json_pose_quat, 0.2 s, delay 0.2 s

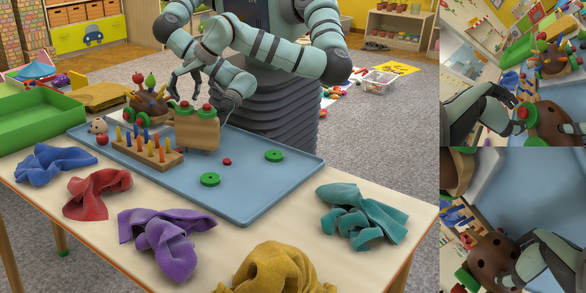R 471 134 80, 97 15 21, 20 4 -98, 34, tips 14 6 104, 14 68 105, 5 38 53. L 527 125 175, 1 -1 -100, -67 74 -1, 31, tips 12 -18 104, 20 -62 105, 5 -62 105. Base. Camera 1280 909 609, -66 -58 -47, -66 75 -1
{"right": {"position": [0.471, 0.134, 0.080], "rotation": [0.592, -0.476, 0.412, -0.504], "gripper": 0.034, "thumb": [0.014, 0.006, 0.104], "index": [0.014, 0.068, 0.105], "middle": [0.005, 0.038, 0.053]}, "left": {"position": [0.527, 0.125, 0.175], "rotation": [0.004, -0.359, 0.933, -0.005], "gripper": 0.031, "thumb": [0.012, -0.018, 0.104], "index": [0.020, -0.062, 0.105], "middle": [0.005, -0.062, 0.105]}, "base": [0.000, 0.000, 0.000]}

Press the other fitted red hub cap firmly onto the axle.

{"right": {"position": [0.471, 0.135, 0.081], "rotation": [0.592, -0.476, 0.411, -0.504], "gripper": 0.019, "thumb": [0.015, 0.033, 0.099], "index": [0.015, 0.047, 0.102]}, "left": {"position": [0.526, 0.123, 0.170], "rotation": [0.001, -0.355, 0.935, -0.004], "thumb": [0.013, -0.017, 0.104], "middle": [0.005, -0.061, 0.105]}}
